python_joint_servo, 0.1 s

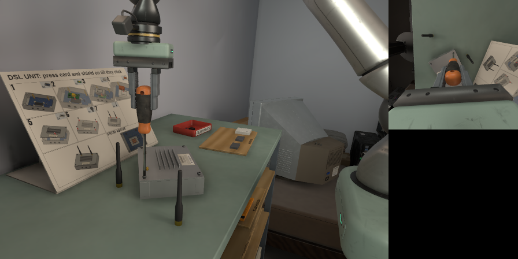R joints 16 38 58 87 -32 73 -61, 548 201 220, 0 0 -100, 96 29 0, 31. Torso joints 477. Base. Camera 228 651 322, 39 -88 -28, -91 -42 4
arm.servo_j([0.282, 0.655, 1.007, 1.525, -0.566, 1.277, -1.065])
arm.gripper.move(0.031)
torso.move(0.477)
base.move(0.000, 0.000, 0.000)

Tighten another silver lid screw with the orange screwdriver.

arm.servo_j([0.227, 0.613, 0.904, 1.532, -0.498, 1.241, -0.605])
arm.gripper.move(0.022)
